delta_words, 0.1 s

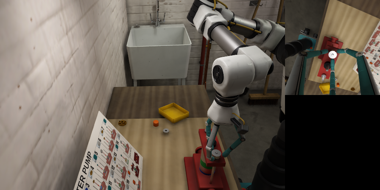R 206 565 496, 0 100 0, -98 0 22, 36, tips 0 -25 200, 21 12 199, -21 12 200. Camera 788, -3 56 83, 100 5 0

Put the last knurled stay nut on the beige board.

R near 1 ccw 1 close 6t500505500i496498500m504497500
